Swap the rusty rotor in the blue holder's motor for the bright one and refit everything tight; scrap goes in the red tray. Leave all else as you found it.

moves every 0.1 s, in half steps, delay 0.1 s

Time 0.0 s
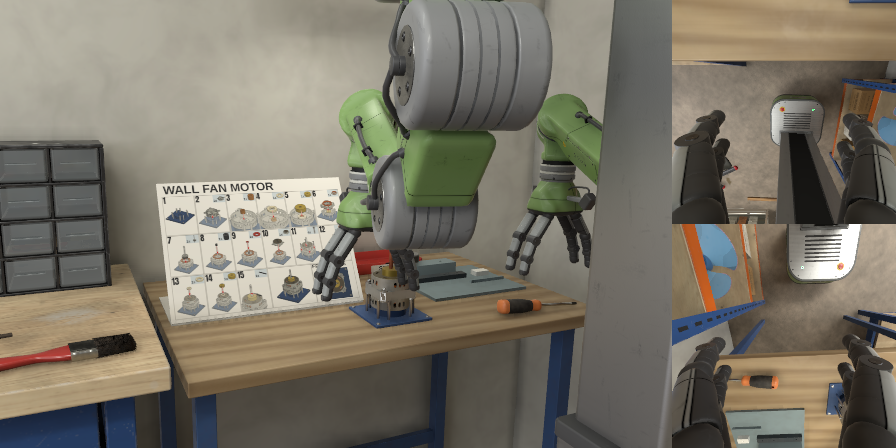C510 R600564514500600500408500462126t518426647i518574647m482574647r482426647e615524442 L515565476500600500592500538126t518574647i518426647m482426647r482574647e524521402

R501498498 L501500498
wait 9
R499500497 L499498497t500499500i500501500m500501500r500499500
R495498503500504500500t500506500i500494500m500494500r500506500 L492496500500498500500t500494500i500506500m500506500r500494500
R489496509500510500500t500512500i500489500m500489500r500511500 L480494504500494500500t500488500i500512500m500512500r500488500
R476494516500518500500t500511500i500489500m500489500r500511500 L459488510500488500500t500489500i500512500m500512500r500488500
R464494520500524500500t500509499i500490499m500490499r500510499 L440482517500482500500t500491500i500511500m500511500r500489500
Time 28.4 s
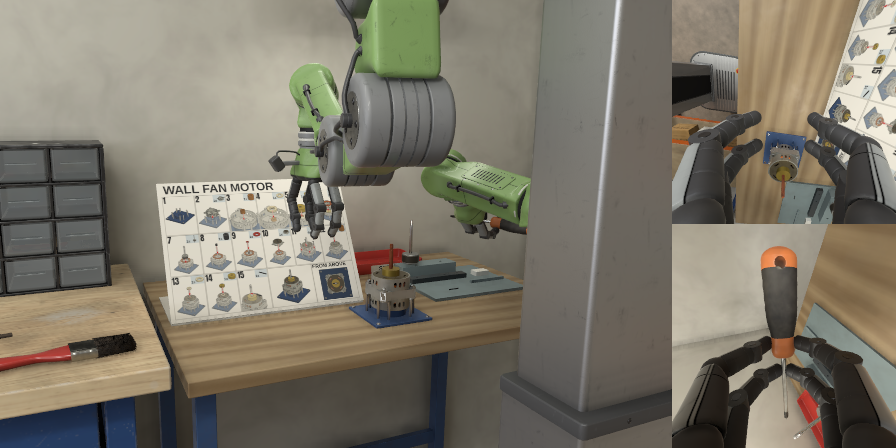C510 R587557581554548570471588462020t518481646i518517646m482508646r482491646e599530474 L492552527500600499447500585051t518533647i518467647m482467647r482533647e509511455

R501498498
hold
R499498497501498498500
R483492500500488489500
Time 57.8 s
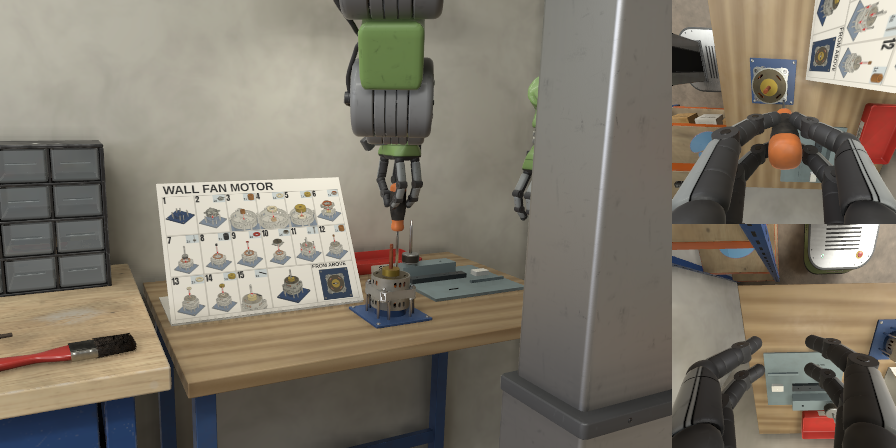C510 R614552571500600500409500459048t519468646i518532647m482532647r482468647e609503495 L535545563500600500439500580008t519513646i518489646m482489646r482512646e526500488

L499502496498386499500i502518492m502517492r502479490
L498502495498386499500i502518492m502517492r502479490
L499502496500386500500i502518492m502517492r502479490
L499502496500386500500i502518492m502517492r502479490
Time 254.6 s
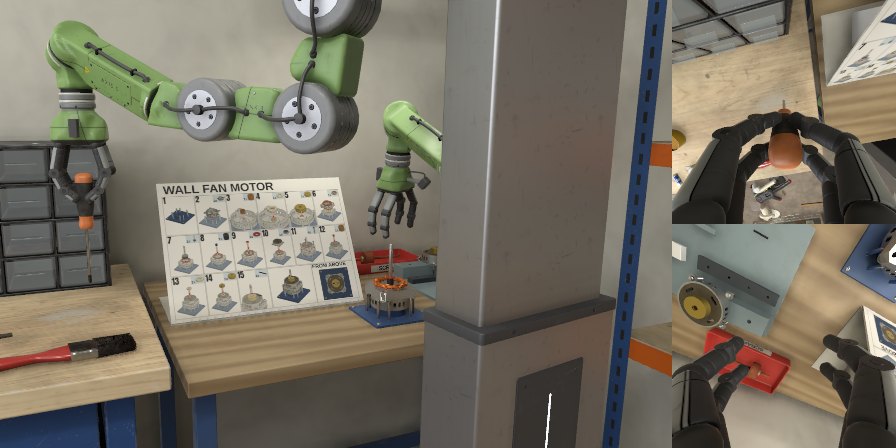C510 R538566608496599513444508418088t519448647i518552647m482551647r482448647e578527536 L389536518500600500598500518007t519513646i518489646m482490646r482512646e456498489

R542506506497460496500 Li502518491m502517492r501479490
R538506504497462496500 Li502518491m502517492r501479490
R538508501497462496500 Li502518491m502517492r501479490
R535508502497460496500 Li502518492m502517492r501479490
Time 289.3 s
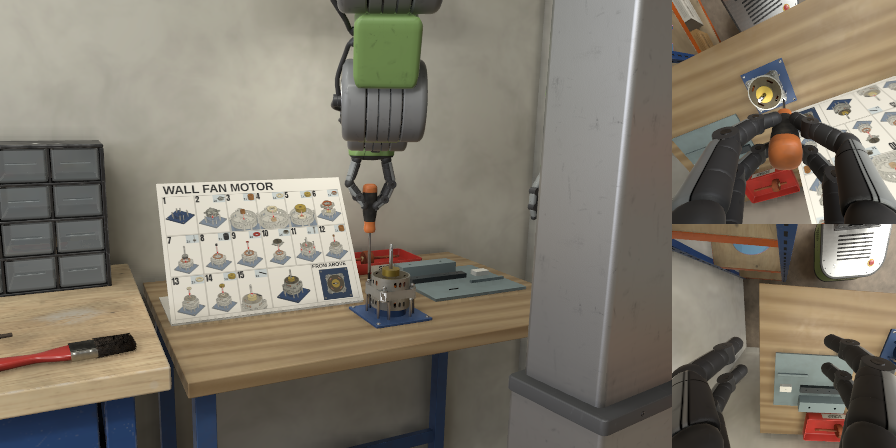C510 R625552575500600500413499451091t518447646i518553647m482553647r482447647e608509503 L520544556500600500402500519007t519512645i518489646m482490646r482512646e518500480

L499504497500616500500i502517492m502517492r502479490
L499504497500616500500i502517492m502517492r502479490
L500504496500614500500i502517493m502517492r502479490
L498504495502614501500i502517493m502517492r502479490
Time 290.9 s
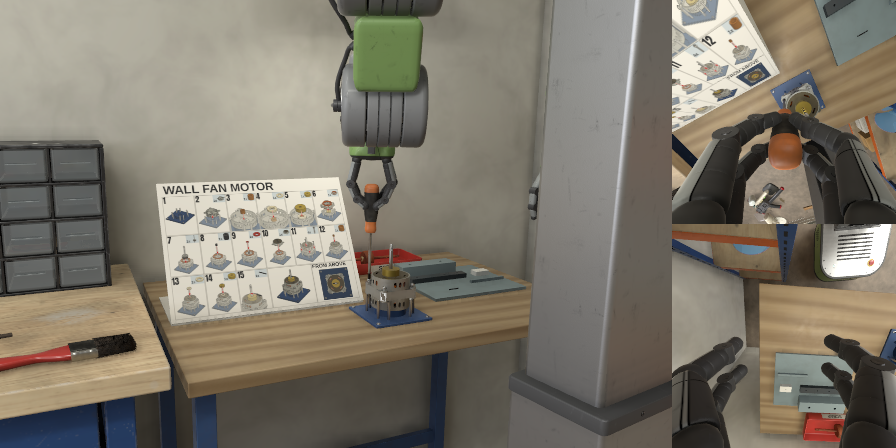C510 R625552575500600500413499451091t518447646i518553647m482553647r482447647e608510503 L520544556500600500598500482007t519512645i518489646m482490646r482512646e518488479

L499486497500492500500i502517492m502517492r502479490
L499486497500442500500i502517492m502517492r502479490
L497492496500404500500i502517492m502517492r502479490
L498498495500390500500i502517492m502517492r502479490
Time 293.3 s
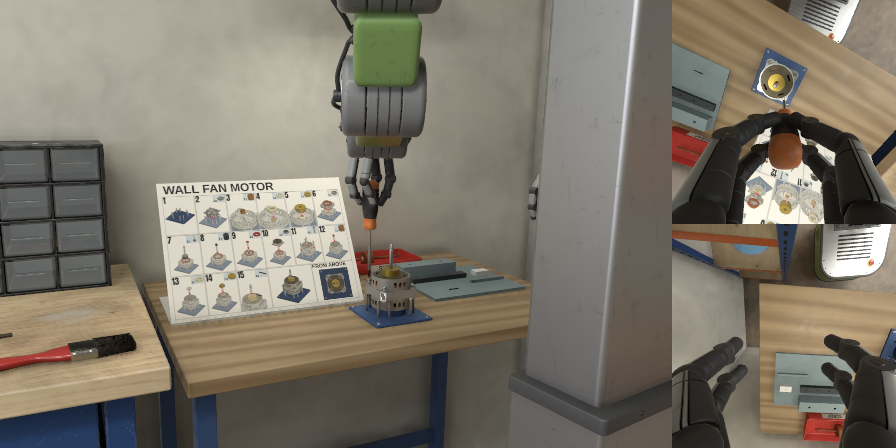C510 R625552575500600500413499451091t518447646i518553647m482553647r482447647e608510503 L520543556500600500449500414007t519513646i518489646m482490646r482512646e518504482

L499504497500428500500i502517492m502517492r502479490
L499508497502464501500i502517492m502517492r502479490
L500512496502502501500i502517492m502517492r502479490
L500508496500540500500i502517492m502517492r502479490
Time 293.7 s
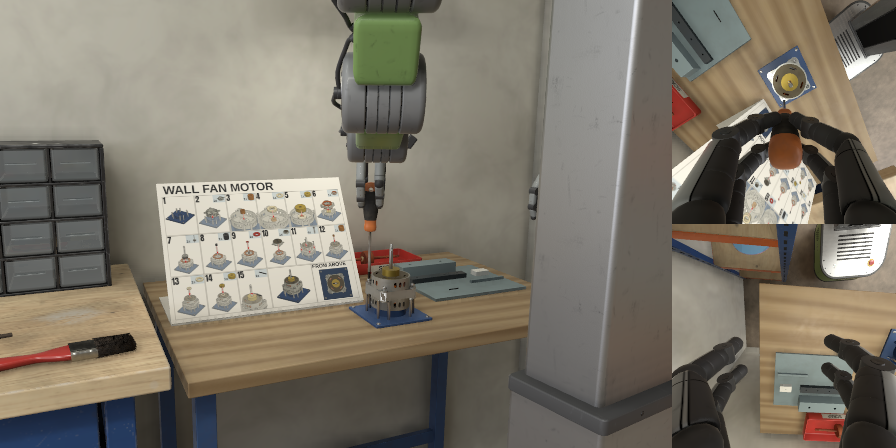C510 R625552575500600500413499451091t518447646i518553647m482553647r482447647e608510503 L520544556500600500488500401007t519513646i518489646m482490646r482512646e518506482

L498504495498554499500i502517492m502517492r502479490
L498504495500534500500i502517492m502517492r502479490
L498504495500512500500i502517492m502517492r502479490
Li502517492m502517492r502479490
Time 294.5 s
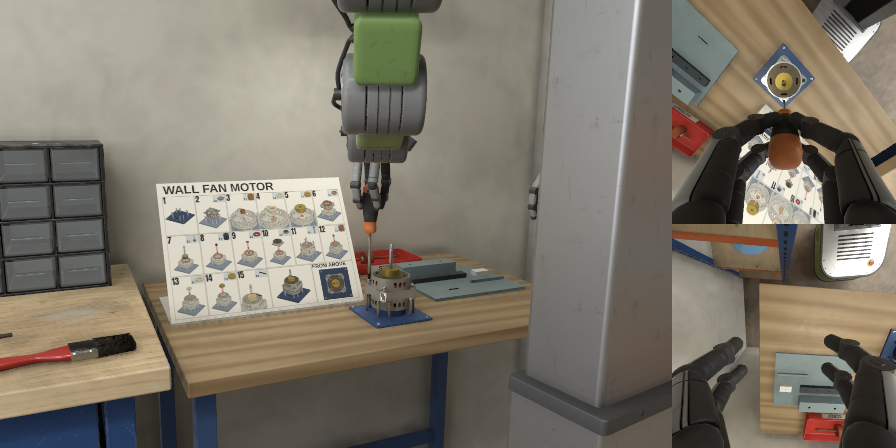C510 R625551575500600500413500451091t518447646i518553647m482553647r482447647e608509503 L520544556500600500453500412007t519512646i518489646m482490646r482512646e518505482

L498500495500612500500i502517492m502517492r502479490
L498500495500612500500i502517492m502517492r502479490
L497500496500612500500i502517492m502517492r502479490
L499500497500612500500i502517492m502517492r502479490
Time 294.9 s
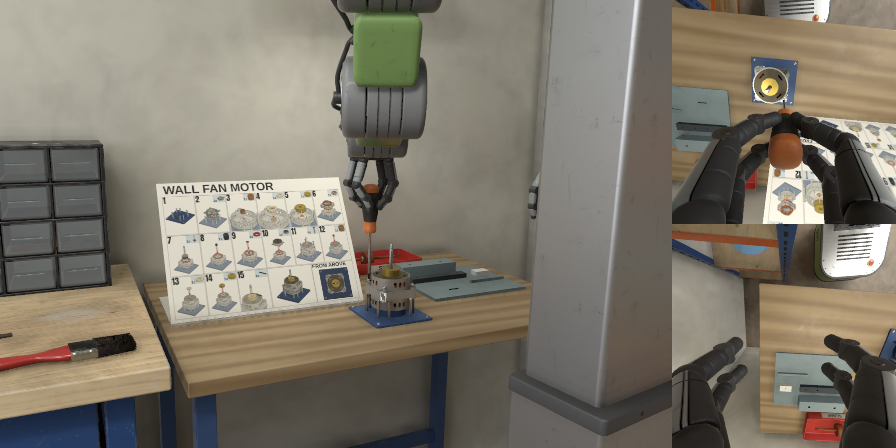C510 R625551575500600500413499451091t518447646i518553647m482553647r482447647e608509503 L520544556500600500404500473007t519513646i518489646m482490646r482512646e518502481

L499500497500612500500i502517492m502517492r502479490
L499500497500612500500i502517492m502517492r502479490
L499500497500612500500i502517492m502517492r502479490
L499500497500612500500i502517492m502517492r502479490
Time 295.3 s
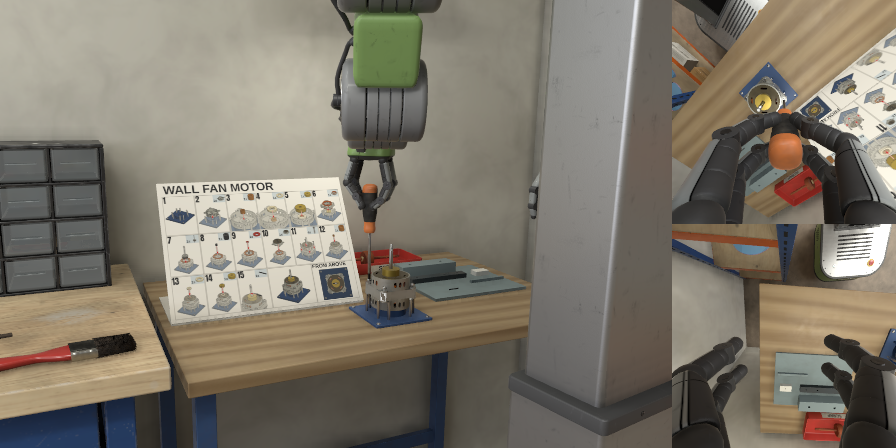C510 R625551575500600500413499451091t518447646i518553647m482553647r482447647e608509503 L520544556500600500415500553007t519513646i518489646m482490646r482512646e518499481

L500500496500612500500i502517492m502517492r502479490
L500500496502612501500i502517492m502517492r502479490
L499500497501612498500i502517492m502517492r502479490
L499500497500612500500i502517492m502517492r502479490
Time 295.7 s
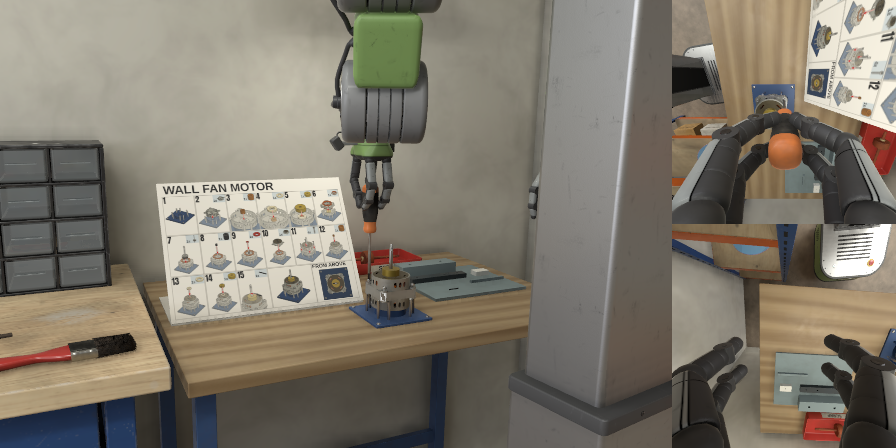C510 R625551575500600500413499451091t518447646i518553647m482553647r482447647e608509503 L520544556500600500482500598007t519512646i518489646m482490646r482512646e518495480

L499500497500612500500i502517492m502517492r502479490
L500500496500612500500i502517492m502517492r502479490e499476497
L499500497501612498500i502517492m502517492r502479490
L499500497501612498500i502517492m502517492r502479490
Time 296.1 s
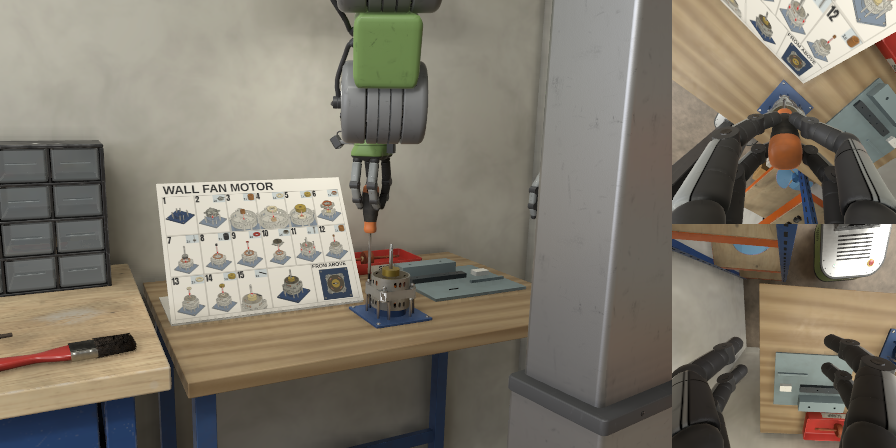C510 R625551575500600500413499451091t518447646i518553647m482553647r482447647e608509503 L520544556500600500560500580007t519512646i518489646m482490646r482512646e518491479

L499500497502612501500i502517492m502517492r502479490e500492500
L500500496502612501500i502517492m502517492r502479490e502502501
L500500496500612500500i502517492m502517492r502479490
L500496496500594500500i502517492m502517492r502479490
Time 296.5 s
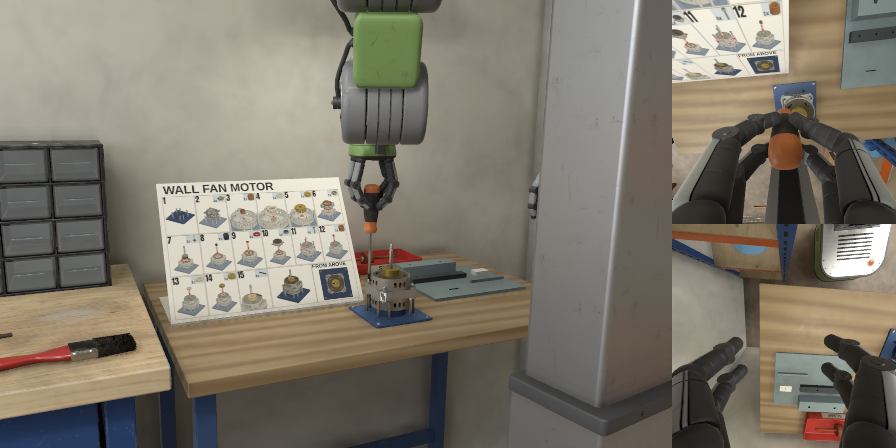C510 R625551575500600500413500451091t518447646i518553647m482553647r482447647e608509503 L521544556500600500600500509007t519512646i518489646m482490646r482512646e518489479

L499488497500552500500i502517492m502517492r502479490
L499482497501498498500i502517492m502517492r502479490
L499484497501442498500i502517492m502517492r502479490
L497494496500404500500i502517492m502517492r502479490
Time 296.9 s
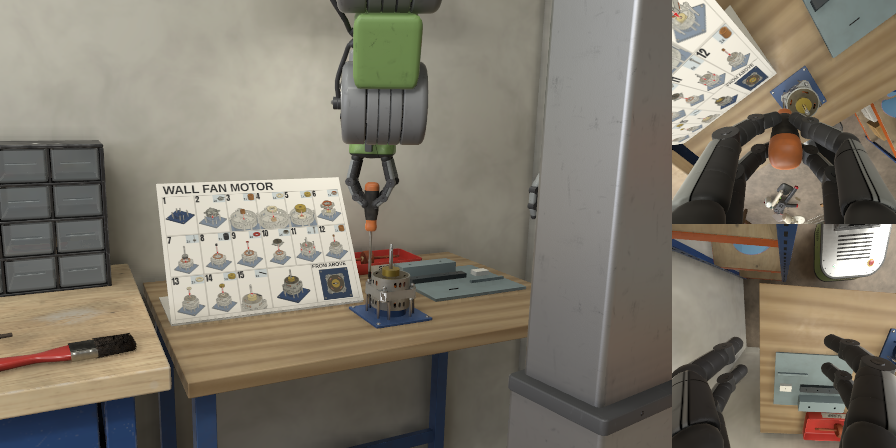C510 R625552575500600500413499451091t518447646i518553647m482553647r482447647e608509503 L521542556500600500599500486007t519513646i518489646m482490646r482512646e518488479

L497498496499388502500i502517492m502517492r502479490
L499498497500386500500i502517492m502517492r502479490
L499498497500388500500i502517492m502517492r502479490
L497498496500388500500i503517492m502517492r502479490
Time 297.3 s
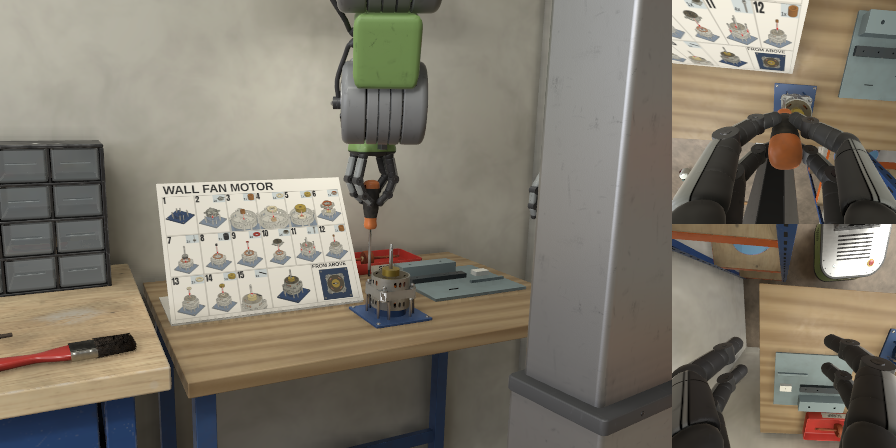C510 R625551575500600500413499451091t518447646i518553647m482553647r482447647e608509503 L520542556500600500578500562007t519513646i518489646m482490646r482512646e518492480

L500496496500388500500i503517492m502517492r502479490
L500498496500390500500i503517492m502517492r502479490
L500498496500390500500i503517492m503517492r502479490
L500498496500388500500i503517492m503517492r502479490
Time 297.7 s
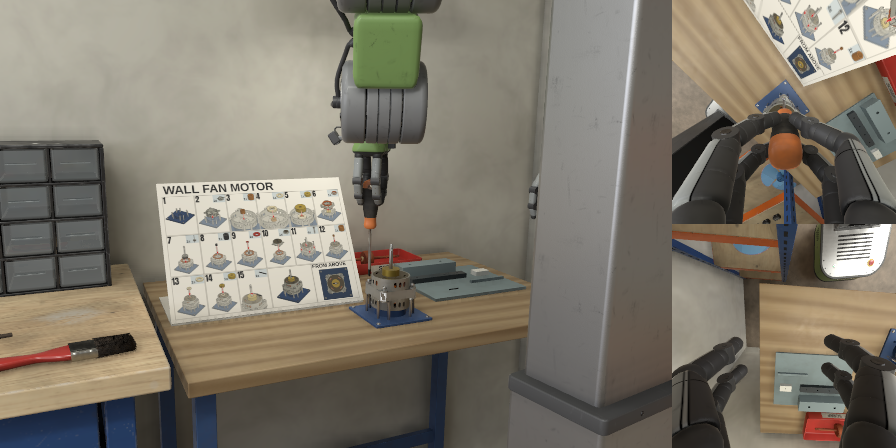C510 R625551575500600500413499451091t518447646i518553647m482553647r482447647e608509503 L520542556500600500508500600007t519513646i518489646m482490646r482512646e518496480

L497498496500388500500i503517492m503517492r502479490
L499498497500388500500i503517492m503517492r502479490
L499498497500388500500i503517492m503517492r502479490
L500498496500388500500i503517492m503517492r502479490
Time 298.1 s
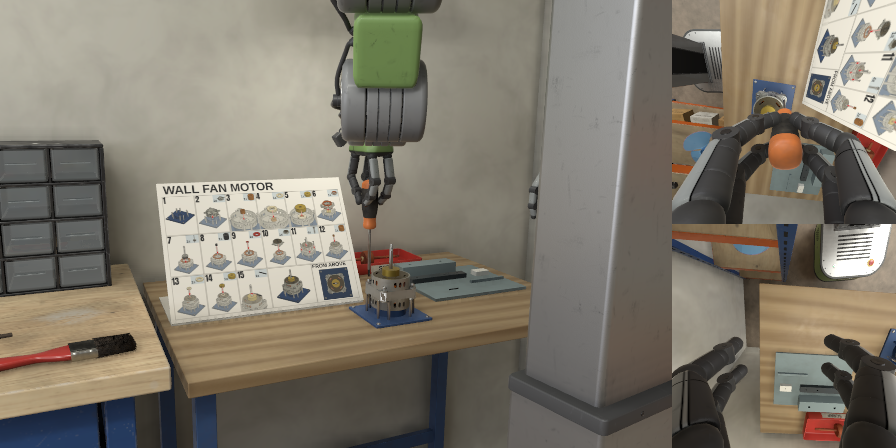C510 R625551575500600500413499451091t518447646i518553647m482553647r482447647e608509503 L520542556500600500431500573007t519513646i518489646m482490646r482512646e518500481

L500498496500388500500i503517492m503517492r502479490
L500498496500388500500i503517492m503517492r502479490
L500498496500388500500i503517492m503517492r502479490
L500496496500388500500i503517492m503517492r503479490e500500504
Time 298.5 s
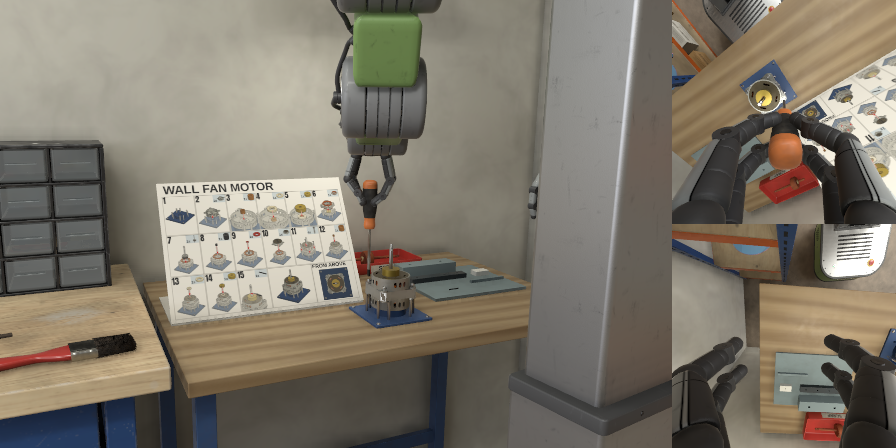C510 R625551575500600500413499451091t518447646i518553647m482553647r482447647e608509503 L520542556500600500400500498007t519513646i518489646m482490646r482512646e518504482

L500496496500390500500i503517492m503517492r503479490
L498498495500390500500i503517492m503517492r503479490e499496502
L499498497500388500500i503517492m503517492r503479490
L499500497500392500500i503517492m503517492r503479490e500498504
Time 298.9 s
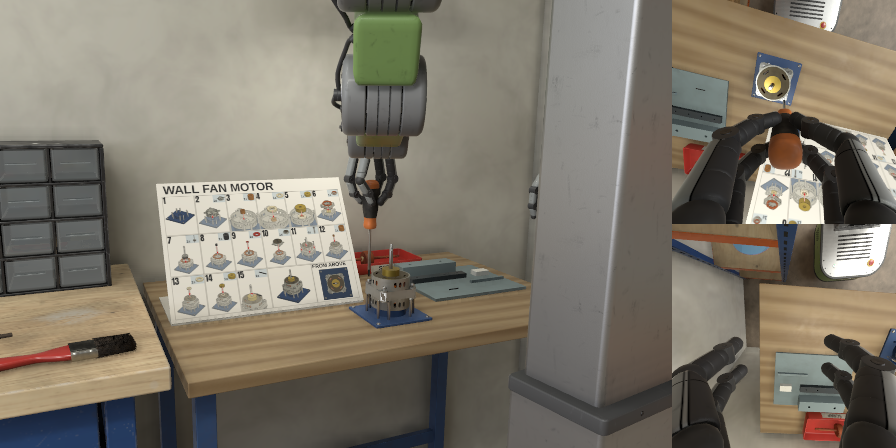C510 R625551575500600500413499451091t518447646i518553647m482553647r482447647e608509503 L520542556500600500433500425007t519513646i518489646m482490646r482512646e518504482

L499502497500406500500i503517492m503517492r503479490
L500506496500430500500i503517492m503517492r503479490
L500508496501464498500i503517492m503517492r503479490
L500510496501500498500i503517492m503517492r503479490
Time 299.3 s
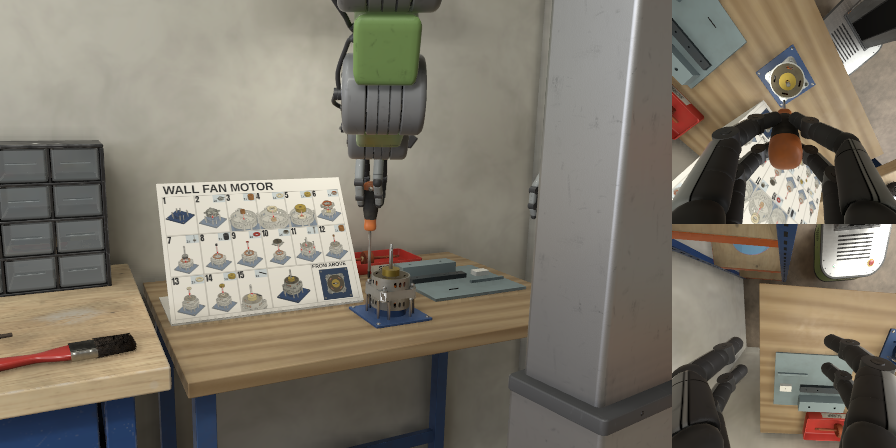C510 R625551575500600500413499451091t518447646i518553647m482553647r482447647e608509503 L521543556500600500488500401007t519513646i518489646m482490646r482512646e518505482

L498506495500538500500i503517492m503517492r503479490
L498500495500554500500i503517492m503517492r503479490
L500500496500536500500i503517492m503517492r503479490
Li503517492m503517492r503479490
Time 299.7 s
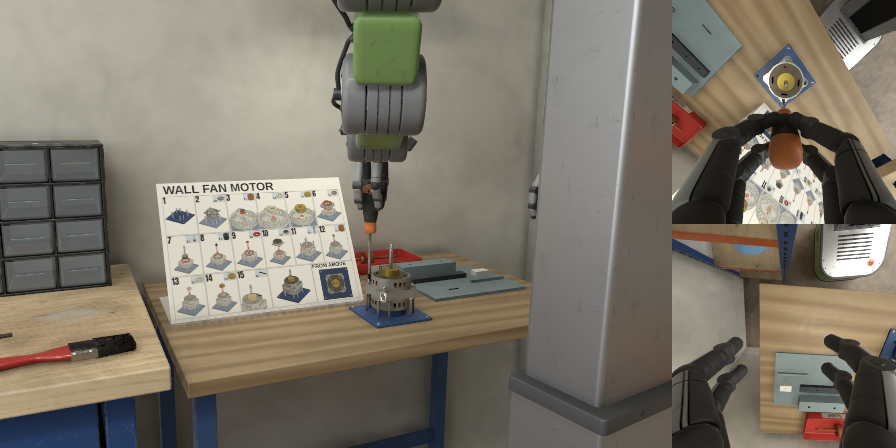C510 R625551575500600500413499451091t518447646i518553647m482553647r482447647e608509503 L520544556500600500465500406007t519513646i518489646m482490646r482512646e518505482

L499500497i503517492m503517492r503479490
Li503517492m503517492r503479490
L497500496500516500500i503517492m503517492r503479490
L498500495500560500500i503517492m503517492r503479490
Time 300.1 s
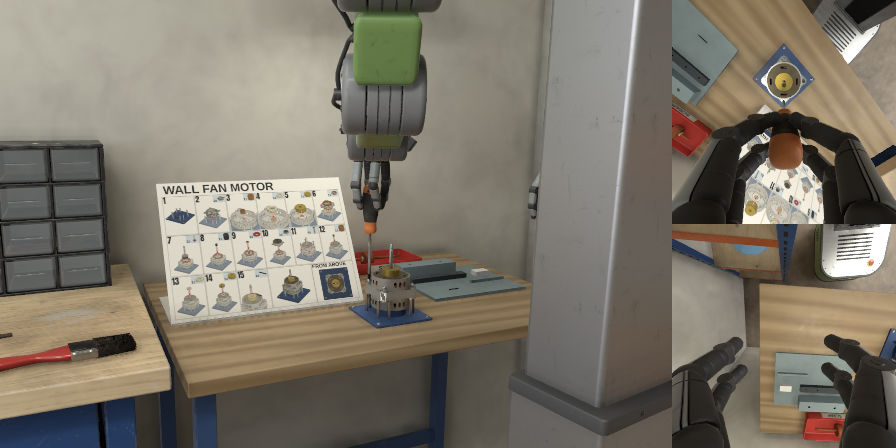C510 R625551575500600500413499451091t518447646i518553647m482553647r482447647e608509503 L521544556500600500462500408007t519513646i518489646m482490646r482512646e518505482

L500500496500596500500i503517492m503517492r503479490
L500500496501610498500i503517492m503517492r503479490
L499500497501612498500i503517492m503517492r503479490
L497500496500612500500i503517492m503517492r503479490
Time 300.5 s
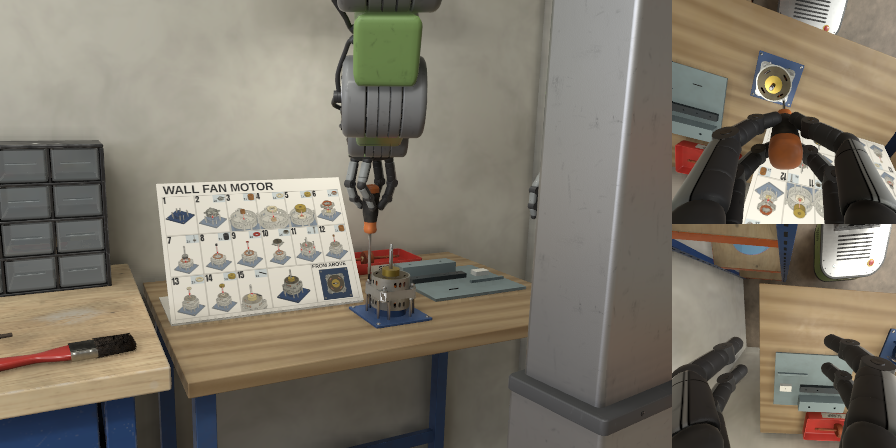C510 R625551575500600500413499451091t518447646i518553647m482553647r482447647e608509503 L520545556500600500412500453007t519513646i518489646m482490646r482512646e518502481

L499500497500612500500i503517492m503517492r503479490
L499500497500612500500i503517492m503517492r503479490
L499500497500612500500i503517492m503517492r503479490
L500500496502612501500i503517492m503517492r503479490e500478496
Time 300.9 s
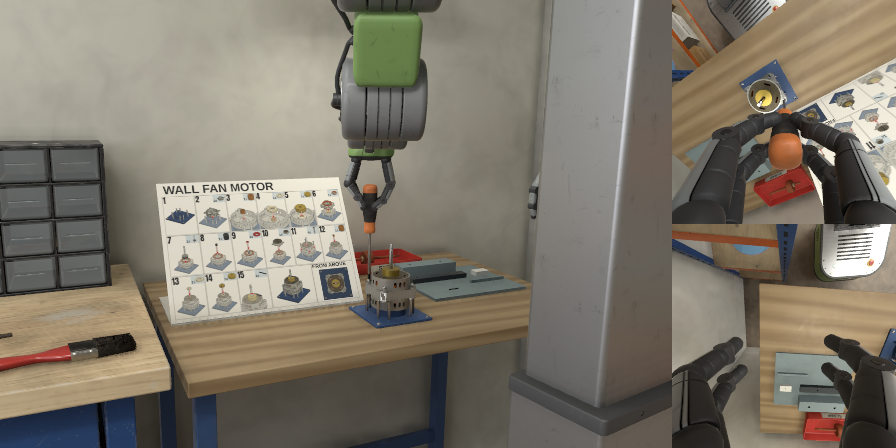C510 R625551575500600500413499451091t518447646i518553647m482553647r482447647e608509503 L520545556500600500406500533007t519513646i518489646m482490646r482512646e518499481

L500500496501612498500i503517492m503517492r503479490
L499500497500612500500i503517492m503517492r503479490
L499500497500612500500i503517492m503517492r503479490
L499500497500612500500i503517492m503517492r503479490
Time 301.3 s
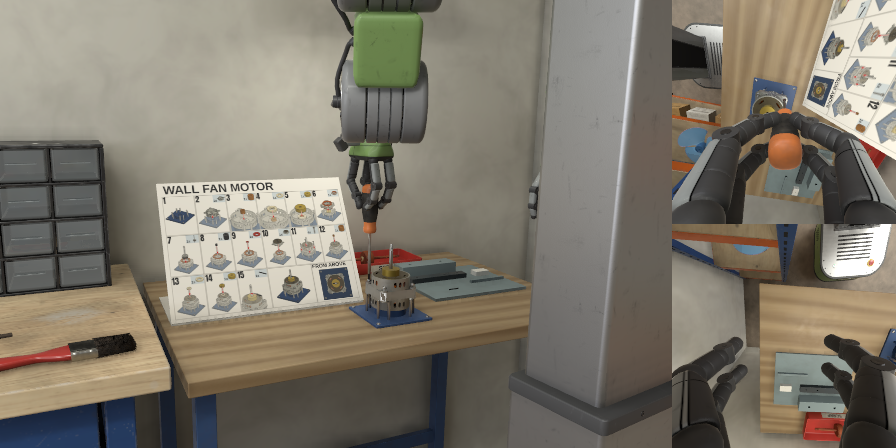C510 R625551575500600500413500451091t518447646i518553647m482553647r482447647e608509503 L520545556500600500461500592007t519513646i518489646m482490646r482512646e518494480

L499500497501612498500i503517492m503517492r503479490
L499500497503612499500i503517492m503517492r503479490
L500500496502612501500i503517492m503517492r503479490
L500500496500612500500i503517492m503517492r503479490
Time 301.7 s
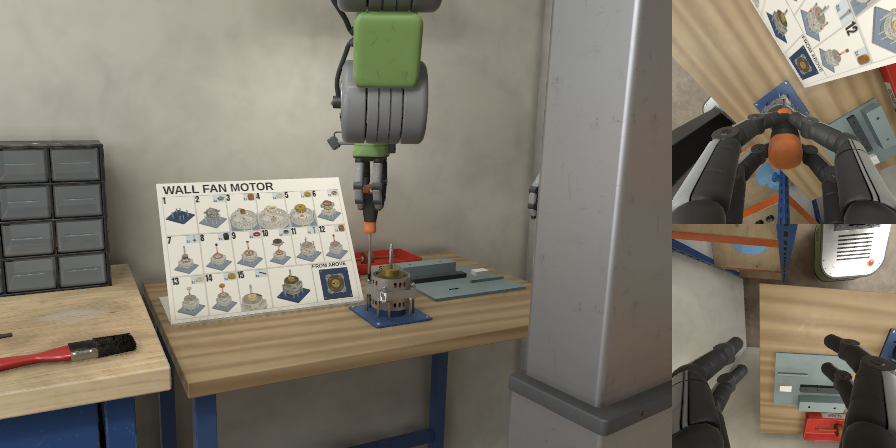C510 R625551575500600500413499451091t518447646i518553647m482553647r482447647e608509503 L520545556500600500542500591007t519513646i518489646m482490646r482512646e518491479

L499500497500612500500i503517492m503517492r503479490e501490503
L499500497500612500500i503517492m503517492r503479490e501500503
L499500497500612500500i503517492m503517492r503479490
L499500497501612498500i503517492m503517492r503479490
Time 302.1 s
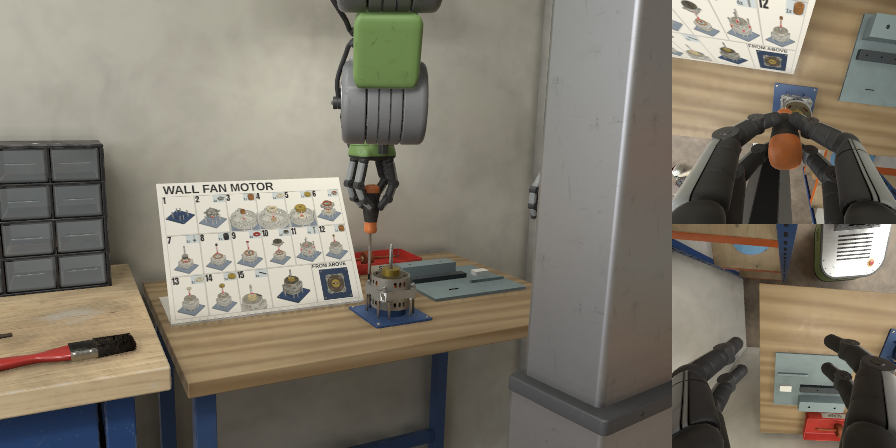C510 R625551575500600500413499451091t518447646i518553647m482553647r482447647e608509503 L520545556500600500595500530007t519512646i518489646m482490646r482512646e518489479

L500496496501594498500i503517492m503517492r503479490
L500488496500552500500i503517492m503517492r503479490
L499482497500498500500i503517492m503517492r503479490
L499484497500442500500i503517492m503517492r503479490
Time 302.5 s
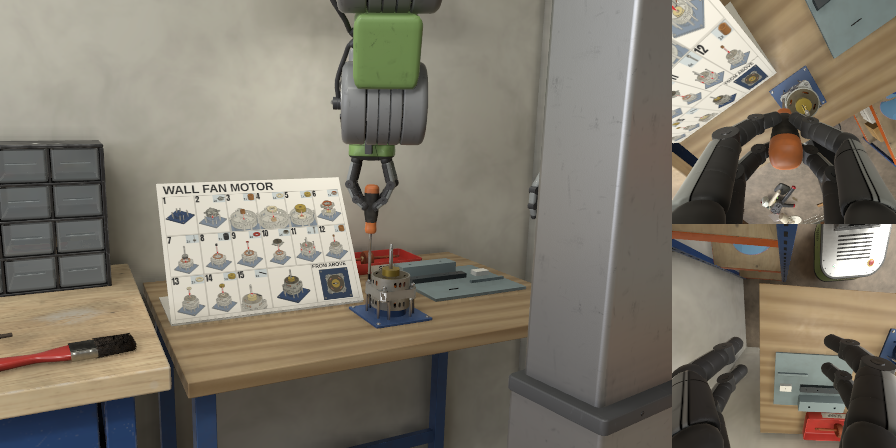C510 R625551575500600500413500451091t518447646i518553647m482553647r482447647e608509503 L521544556500600500598500478007t519513646i518489646m482490646r482512646e518486479

L499494497500404500500i503517492m503517492r503479490
L499498497500390500500i503517492m503517492r503479490
L499496497500388500500i503517492m503517492r503479490
L497498496500388500500i503517492m503517492r503479490
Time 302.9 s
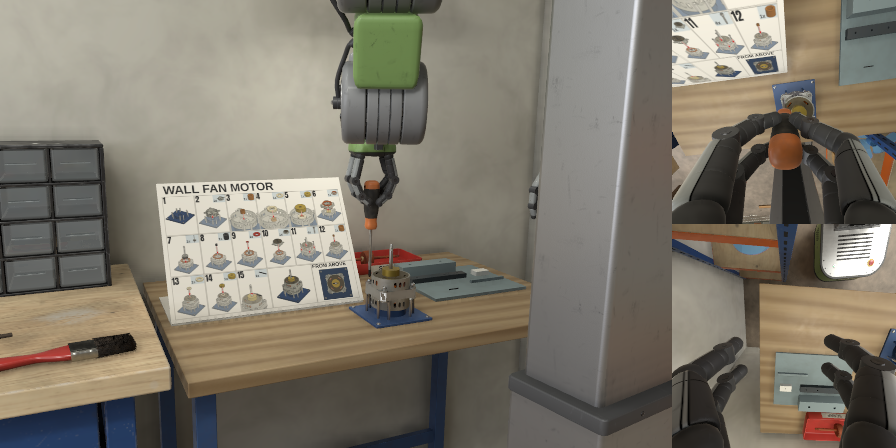C510 R625551575500600500413499451091t518447646i518553647m482553647r482447647e608509503 L521542556500600500589500545007t519513646i518489646m482490646r482512646e518490479

L497498496499388502500i503517492m503517492r503479490
L498498495499388502500i503517492m503517492r503479490
L500498496502388501500i503517492m503517492r503479490
L500500496500388500500i503517492m503517492r503479490
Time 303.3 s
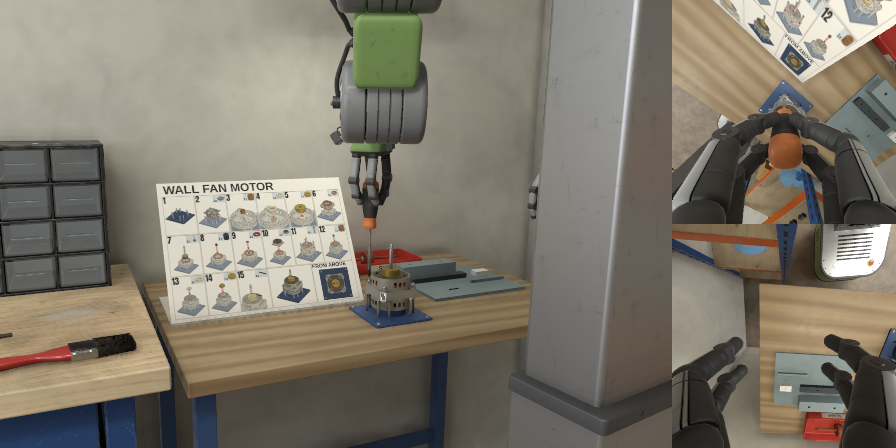C510 R625551575500600500413499451091t518447646i518553647m482553647r482447647e608509503 L520542556500600500527500596007t519513646i518489646m482490646r482512646e518495480

L500498496500388500500i503517492m503517492r503479490
L499496497500388500500i503517492m503517492r503479490
L500498496500388500500i503517492m503517492r503479490
L499498497500388500500i503517492m503517492r503479490
